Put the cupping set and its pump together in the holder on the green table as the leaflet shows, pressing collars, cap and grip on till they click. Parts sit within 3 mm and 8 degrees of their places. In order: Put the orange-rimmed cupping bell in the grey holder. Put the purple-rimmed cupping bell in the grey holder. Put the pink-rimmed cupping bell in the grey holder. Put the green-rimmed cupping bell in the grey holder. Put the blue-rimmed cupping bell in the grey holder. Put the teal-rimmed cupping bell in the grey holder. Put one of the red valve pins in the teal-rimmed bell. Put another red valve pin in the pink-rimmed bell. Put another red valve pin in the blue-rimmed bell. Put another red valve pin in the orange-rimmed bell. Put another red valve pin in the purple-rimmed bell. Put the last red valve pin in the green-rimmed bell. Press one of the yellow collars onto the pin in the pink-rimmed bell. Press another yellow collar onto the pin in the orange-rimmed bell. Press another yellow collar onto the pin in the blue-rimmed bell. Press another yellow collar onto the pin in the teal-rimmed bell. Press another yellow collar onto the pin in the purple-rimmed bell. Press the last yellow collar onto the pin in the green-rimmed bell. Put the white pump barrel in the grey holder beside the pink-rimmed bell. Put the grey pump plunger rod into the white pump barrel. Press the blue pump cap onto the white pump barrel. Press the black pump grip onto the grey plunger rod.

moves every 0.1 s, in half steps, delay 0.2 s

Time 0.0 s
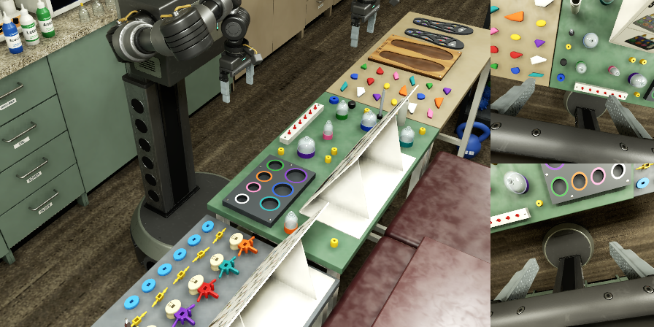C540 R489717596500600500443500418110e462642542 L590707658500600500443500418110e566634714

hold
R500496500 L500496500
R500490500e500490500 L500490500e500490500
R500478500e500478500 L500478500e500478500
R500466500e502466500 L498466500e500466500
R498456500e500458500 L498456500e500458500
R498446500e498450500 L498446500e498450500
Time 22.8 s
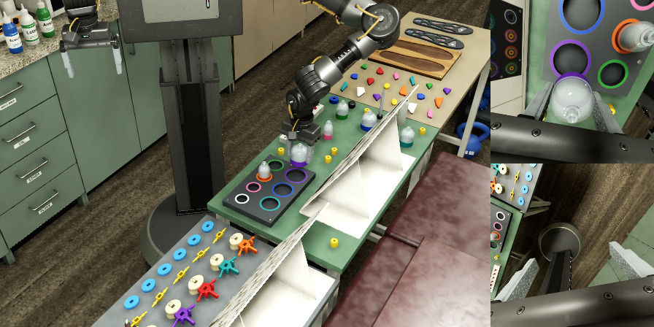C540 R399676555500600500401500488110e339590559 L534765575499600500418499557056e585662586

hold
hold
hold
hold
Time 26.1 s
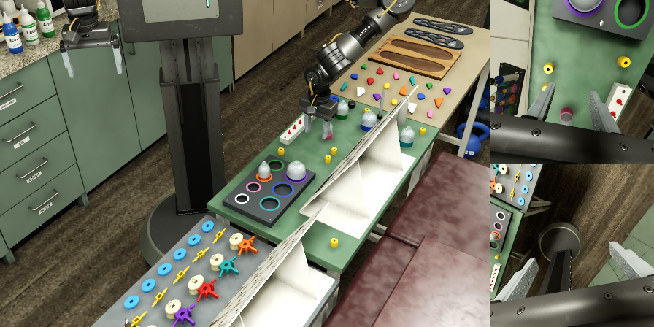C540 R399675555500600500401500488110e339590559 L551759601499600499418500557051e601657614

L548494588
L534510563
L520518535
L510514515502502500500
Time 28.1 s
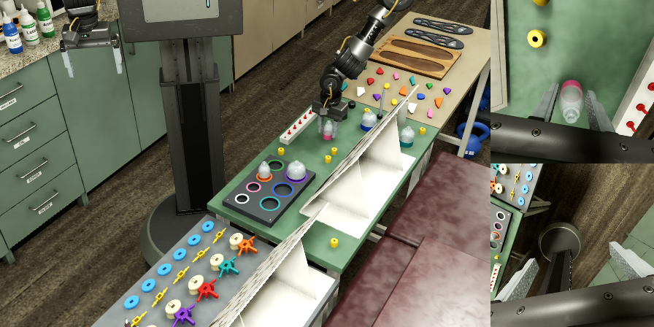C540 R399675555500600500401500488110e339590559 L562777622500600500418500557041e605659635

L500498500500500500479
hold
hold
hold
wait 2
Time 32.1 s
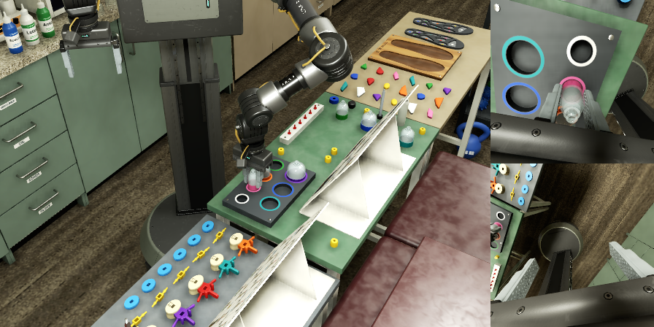C540 R399675555500600500401500488110e339590559 L499772555499600500418500557032e550671562

hold
hold
hold
L500500500500500500514
L500500500500500500511
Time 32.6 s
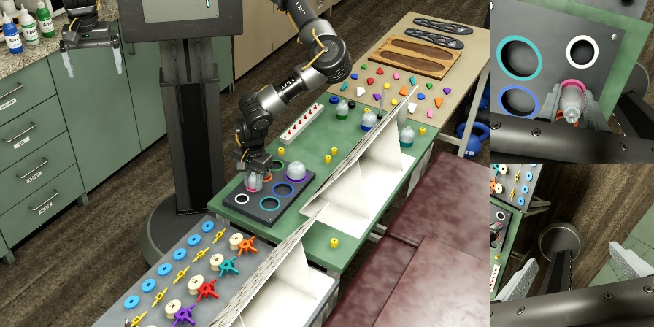C540 R399675555500600500401500488110e339590559 L499774555500600500418500557032e550672562

hold
hold
L500490502
L500470502
L500454500
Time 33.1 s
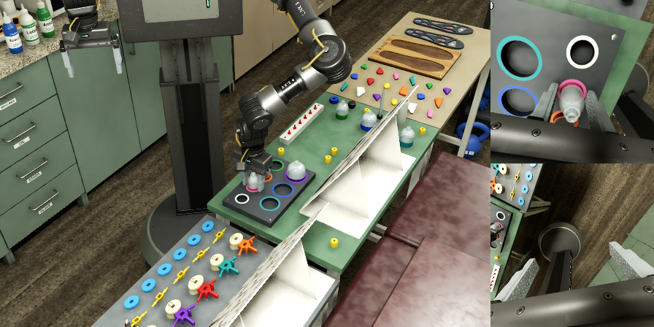C540 R399675555500600500401500488110e339590559 L499774555500600500418500557043e550672562

L500448498
L500460500
L500478500
hold
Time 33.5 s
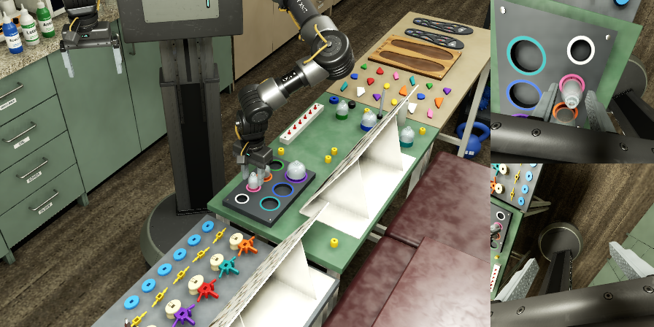C540 R399675555500600500401500488110e339590559 L498768555499600499418500557043e552668561

hold
hold
L500498500
R500490500e500490500 L500488500e498490500
R500474500e500474500 L500472500e498474500
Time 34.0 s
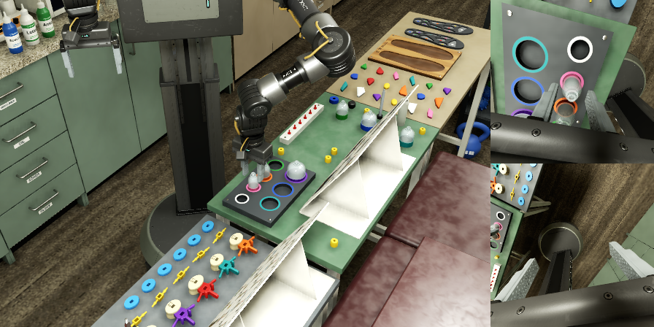C540 R399675555500600500401500488110e339590559 L498765555499600500418500557043e552667561

R500454500e500456502 L500456500e500458500
R500444502e498450502 L500446502e500448500
R500440502e499446504 L500442502e500446498
R500448500e500450502 L500446500e500448500
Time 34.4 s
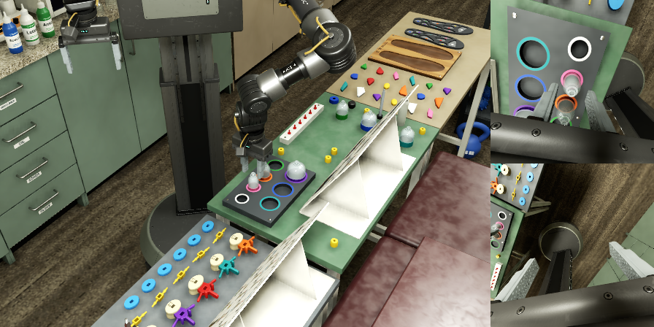C540 R399671555500600500401500488110e339586559 L498760555500600500418500557043e552662561

R500462500e501456496 L500460500e498458500
R500480500e503474493 L500480500
hold
hold
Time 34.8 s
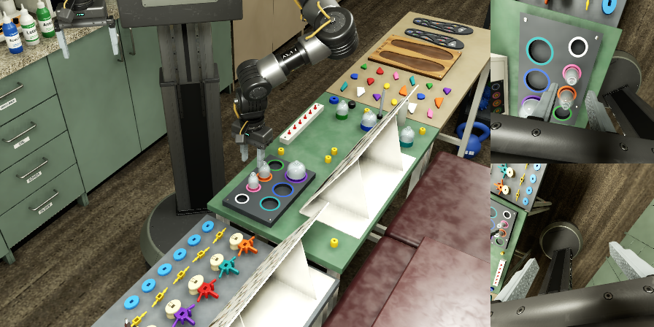C540 R399661555500600500401500488110e339576560 L498750555500600500418500557043e552653561

R500500500
L500498500
hold
L507494509
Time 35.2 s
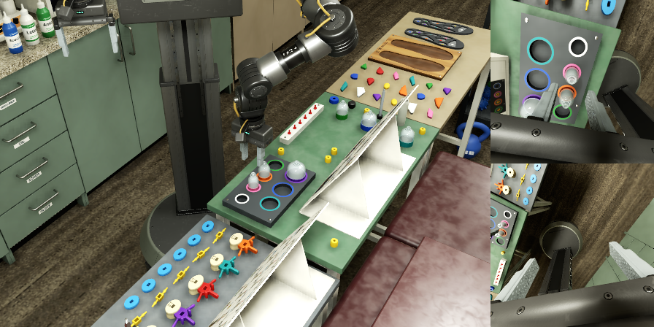C540 R399661555500600500401500488110e339575559 L498750555499600500418500557043e552652561

L520484525
L540484548500500500519
L560492574
L575504589
L580508597
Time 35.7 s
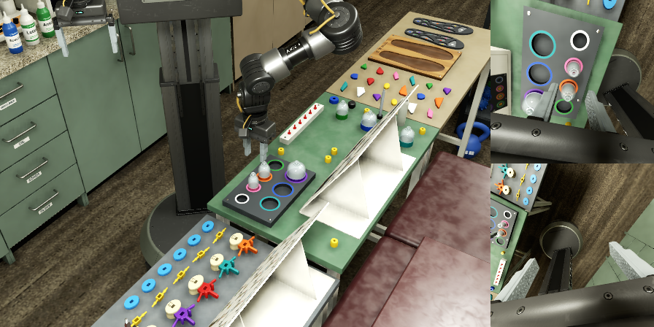C540 R399661555500600500401500488110e339575559 L502748559500600500418500557043e556650563

L578510597
L578508597e581504574
L578508599
L578508597
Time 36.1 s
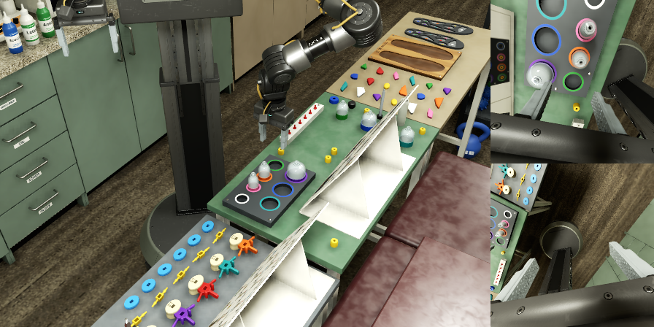C540 R400660555500600500401500488110e339575559 L516749576499600499418500557062e571652574

L578510599
L580510599
L580508599
L578508599
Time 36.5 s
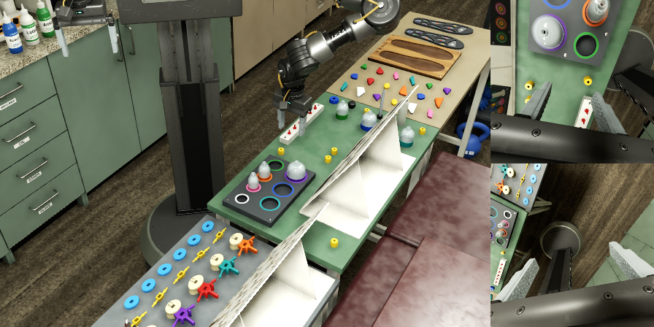C540 R399661555500600500401500488110e339575559 L531750594499600500418500557062e587653592

L578508597
L578508597
L578508597
L578506597
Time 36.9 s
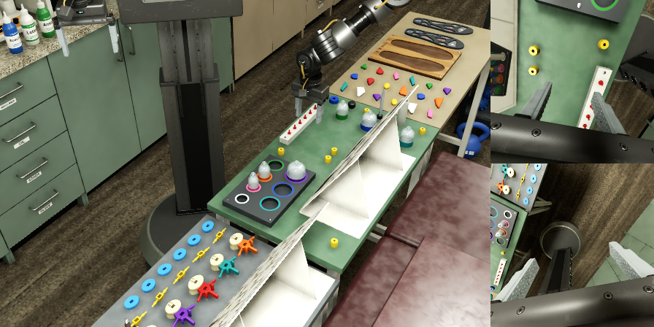C540 R400660555500600500401500488110e339575559 L546752612500600500417500556062e601649619

L580508599
L578508597
L578508597
L576506595
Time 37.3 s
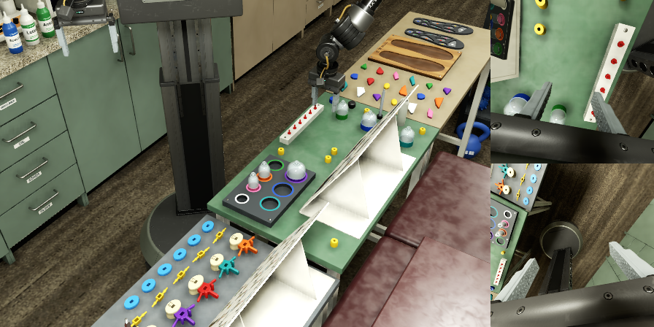C540 R399660555500600500401500488110e339575559 L561754630500600500417500556062e606639644

L568514584
L550524561
L527526532
L510516515
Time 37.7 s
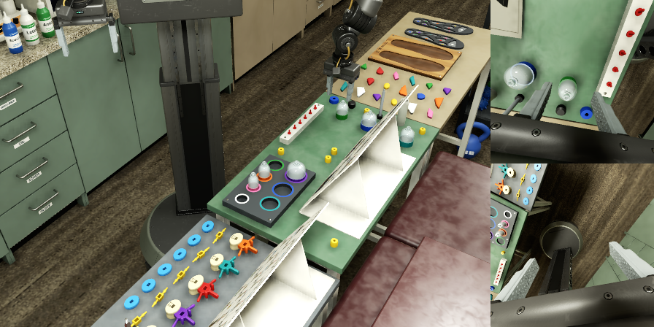C540 R399660555500600500401500488110e339575559 L576756649500600499417500556062e606630656

L503506504
hold
hold
L500520500502500500490
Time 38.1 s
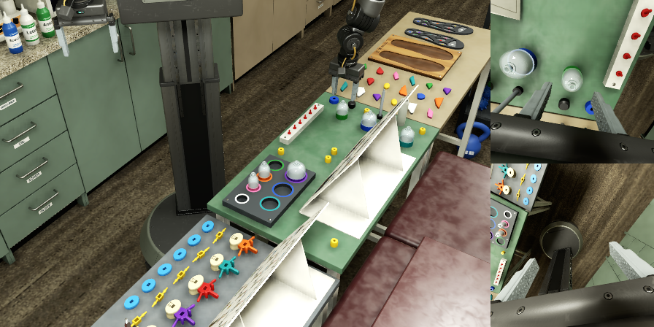C540 R400660555500600500401500488110e339575559 L579759652500600499417500557062e606631655

L500542498
L500564498
L500568500e493564471
L500564500
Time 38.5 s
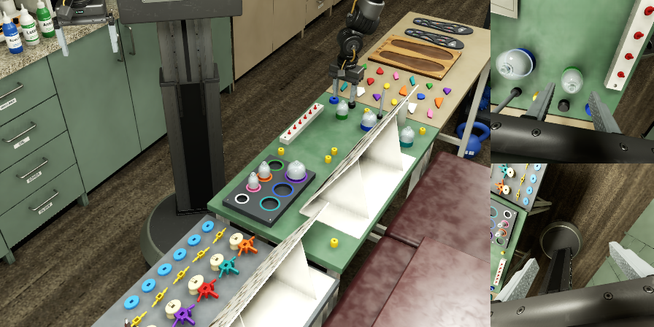C540 R399660555500600500401500488110e339575559 L579762652500600500418500557052e606635653

L498552502
L498534498
L500516498
L500506500
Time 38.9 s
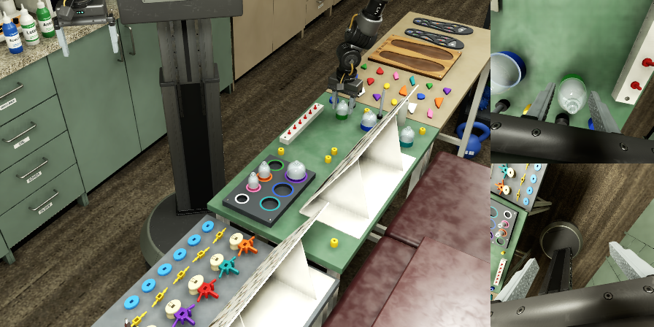C540 R400660555500600500401500488110e339575559 L579774652500600500417500556052e604646648

L500502500
hold
L500500500500500500479
hold
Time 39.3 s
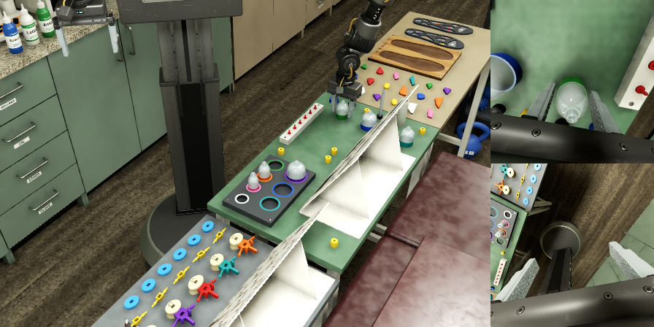C540 R399660555500600500401500488110e339575559 L579777652500600500418500557052e604648647

hold
hold
L498496498
L493480491
